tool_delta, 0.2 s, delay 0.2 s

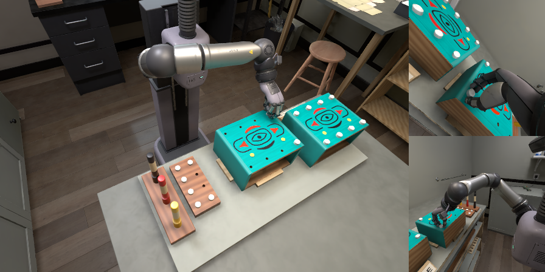R 246 549 521, -1 100 0, 50 1 -87, 19, tips 12 23 105, 21 54 105, 5 55 106, -8 35 50. Base. Camera 708, 4 80 60, 100 -4 0

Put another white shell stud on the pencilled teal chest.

R469514477500500500505t500498500i500503500m500503500r500499504 B500500500
